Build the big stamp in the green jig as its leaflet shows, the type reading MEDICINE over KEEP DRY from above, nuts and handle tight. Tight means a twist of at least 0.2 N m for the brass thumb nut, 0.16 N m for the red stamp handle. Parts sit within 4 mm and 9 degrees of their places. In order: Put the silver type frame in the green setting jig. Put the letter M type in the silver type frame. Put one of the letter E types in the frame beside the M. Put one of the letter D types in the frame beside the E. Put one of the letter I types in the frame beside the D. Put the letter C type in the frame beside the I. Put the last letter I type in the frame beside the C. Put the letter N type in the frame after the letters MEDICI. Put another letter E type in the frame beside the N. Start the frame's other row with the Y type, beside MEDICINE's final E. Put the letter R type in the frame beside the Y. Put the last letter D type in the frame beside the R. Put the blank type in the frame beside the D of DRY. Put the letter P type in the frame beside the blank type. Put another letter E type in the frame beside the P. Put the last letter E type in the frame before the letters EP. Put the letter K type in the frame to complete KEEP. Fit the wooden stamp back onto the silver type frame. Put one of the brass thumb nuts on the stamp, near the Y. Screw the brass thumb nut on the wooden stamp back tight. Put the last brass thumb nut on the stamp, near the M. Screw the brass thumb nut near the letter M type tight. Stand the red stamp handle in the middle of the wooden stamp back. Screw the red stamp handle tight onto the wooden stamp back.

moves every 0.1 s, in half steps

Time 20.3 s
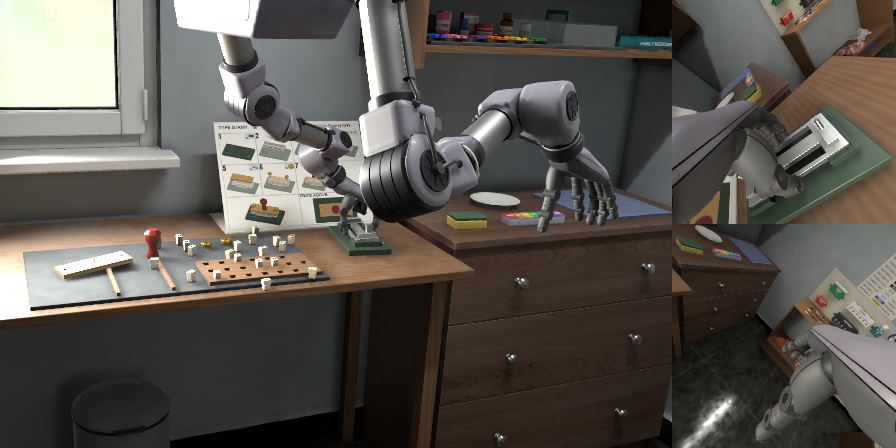C517 R601585557500600500579500562096t515488623i526605624m505606625r484606622l460602603e525555486 L525643719507600503403507476052t516489625i523422625m505421625r488457556l472460551e460556655

L504506502497500514500
L504506502496500512500t501474495
L504504502498500508500
hold
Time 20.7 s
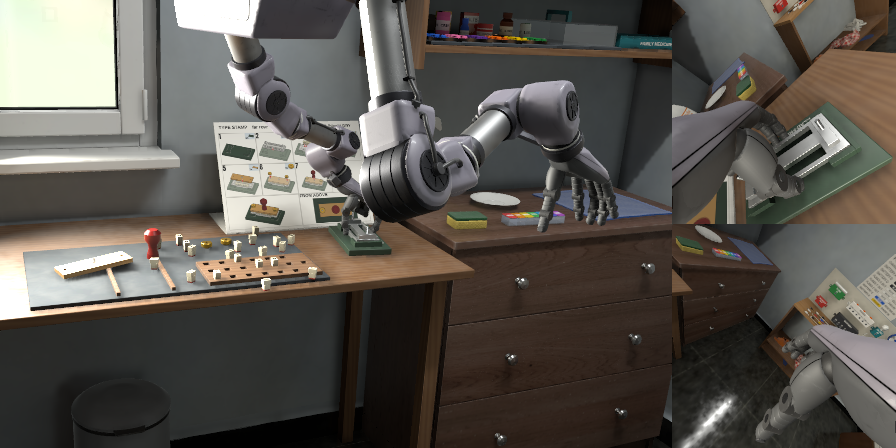C517 R601585557500600500579500562096t515488623i526605624m505606625r484606622l460602603e525555486 L525644720500600500403500475052t516490625i523423625m505422625r488457556l472460551e466554657

L500502500t501472495i499517497
hold
hold
L500498500
hold
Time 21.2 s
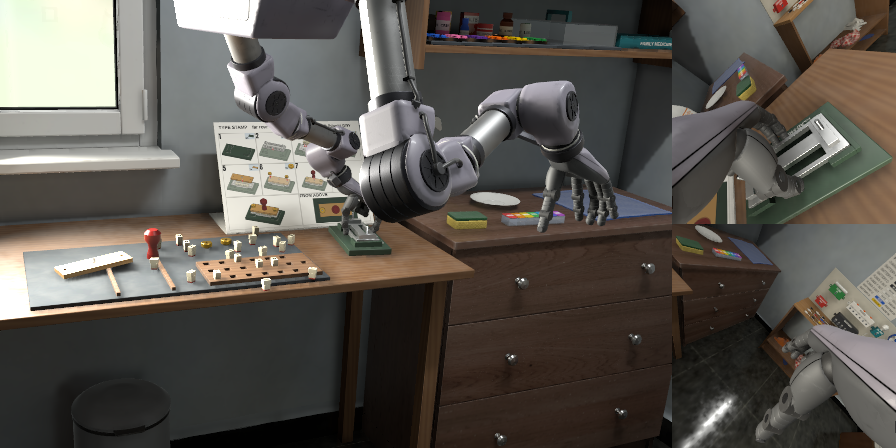C517 R601585557500600500579500562096t515488623i526605624m505606625r484606622l460602603e525555486 L525644720499600501403500475052t516490624i523423625m505422625r488457556l472460551e465554656

L501500502
hold
L500498500
hold
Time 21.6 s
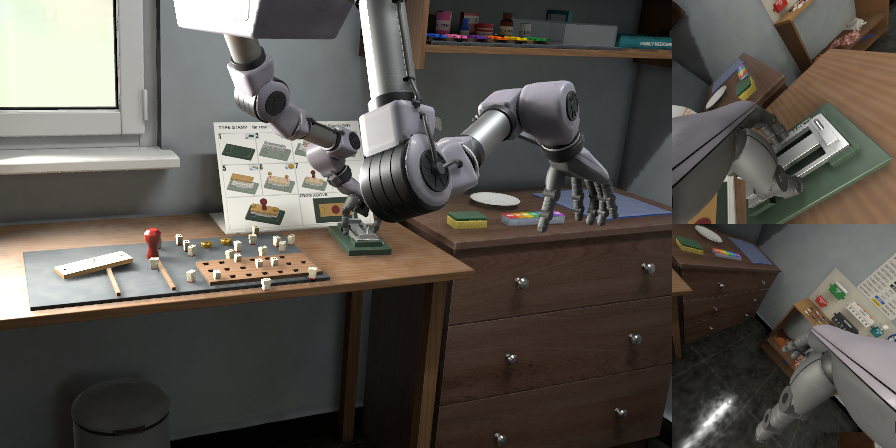C517 R601585557500600500579500562096t515488623i526605624m505606625r484606622l460602603e525555486 L525644720499600501403500475052t515489624i523422625m505422625r488457556l472460551e465554656

hold
hold
L501500502t501481498i499513498m500505499
L499502503t500494500i500504500m500501500
L499504503t500501500i500499500m500499500
